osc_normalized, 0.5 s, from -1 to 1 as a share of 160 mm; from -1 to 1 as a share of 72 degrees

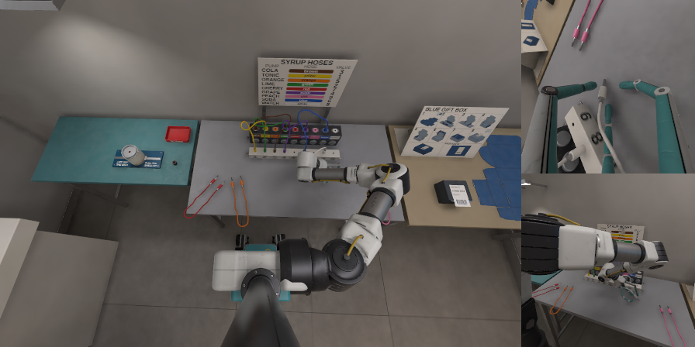R 494 -407 30, 8 -66 -74, -9 74 -67, 51, tips 0 -32 199, 27 16 199, -27 16 200. Base. Head 0 68. Camera 33 -9 1169, 37 0 -93, 0 -100 0

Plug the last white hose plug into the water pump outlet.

[0.000, 0.001, 0.149, 0.000, 0.000, 0.000, 0.41, 0.000, 0.000, 0.000, 0.000, 0.000, 0.000, 0.000, 0.000, 0.000, 0.000, 0.000, 0.000, 0.000, 0.000]
